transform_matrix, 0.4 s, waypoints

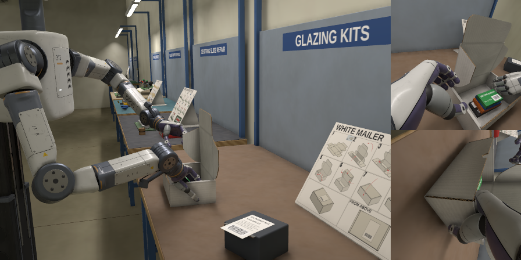R 544 -49 25, 61 2 -79, -14 99 -8, 4, tips 15 36 124, 21 54 125, 5 55 124, -12 54 121, -27 53 109. L 481 220 153, 9 -78 -62, -98 5 -21, 42, tips 15 -18 125, 21 -75 125, 4 -75 125, -12 -75 122, -27 -77 109. Base. Camera 522 -1240 480, 2 98 -18, 100 -3 -3
right matrix: -0.780 -0.138 0.610 0.544 -0.159 0.987 0.020 -0.049 -0.605 -0.081 -0.792 0.025; gripper: 0.004; thumb: 0.015 0.036 0.124; index: 0.021 0.054 0.125; middle: 0.005 0.055 0.124; ring: -0.012 0.054 0.121; little: -0.027 0.053 0.109
left matrix: -0.197 -0.976 0.089 0.481 -0.624 0.054 -0.779 0.220 0.756 -0.209 -0.620 0.153; gripper: 0.042; thumb: 0.015 -0.018 0.125; index: 0.021 -0.075 0.125; middle: 0.004 -0.075 0.125; ring: -0.012 -0.075 0.122; little: -0.027 -0.077 0.109
base: 0.000 0.000 0.000

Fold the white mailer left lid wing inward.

right matrix: -0.789 -0.143 0.597 0.543 -0.164 0.986 0.020 -0.048 -0.592 -0.082 -0.802 0.015; gripper: 0.000; thumb: 0.018 0.062 0.112; index: 0.020 0.041 0.119; middle: 0.004 0.049 0.122; ring: -0.012 0.052 0.121; little: -0.027 0.053 0.108
left matrix: -0.390 -0.917 0.081 0.477 -0.735 0.257 -0.628 0.211 0.555 -0.304 -0.774 0.146; gripper: 0.038; thumb: 0.015 -0.020 0.124; index: 0.021 -0.074 0.125; middle: 0.004 -0.073 0.125; ring: -0.012 -0.074 0.122
